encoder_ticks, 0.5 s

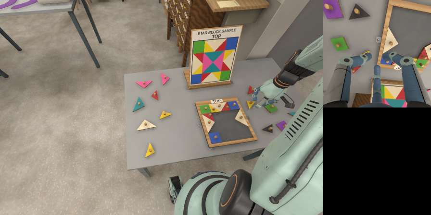R joints 42 29 108 7 38 -117, 338 -320 122, -1 0 -100, 36 93 0, 31, tips 0 -23 146, 20 12 146, -21 12 146. Torso joints 287. Base. Head -8 60. Camera 38 201 722, 49 -7 -87, -14 -99 0
2527,2376,3276,2131,2486,720,31,0,-23,146,20,12,146,-21,12,146,287,0,0,2048,1956,2731

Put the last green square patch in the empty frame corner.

2598,2507,3080,2125,2555,721,31,0,-24,146,21,12,146,-21,12,146,287,0,0,2048,1956,2731
